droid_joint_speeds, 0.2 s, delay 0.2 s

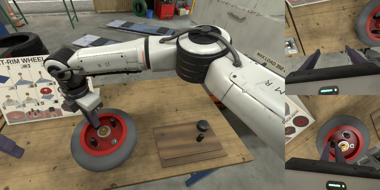R joints 96 -13 -102 65 -79 81 -62, 437 128 939, 0 0 -100, -66 -75 0, 18. L joints 115 85 -107 127 97 -95 43, 329 360 1003, 0 0 -100, 1 -100 0, 104. Torso joints 394. Base. Camera 149 -13 1364, 68 -11 -72, -16 -99 0

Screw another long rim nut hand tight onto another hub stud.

[0.05, -0.05, -0.09, -0.06, 0.12, -0.04, 2.05, 0.93, 0.00, 0.01, 0.00, 0.00, 0.00, 0.00, 0.00, 0.18, 0.000, 0.000, 0.000, 0.00]
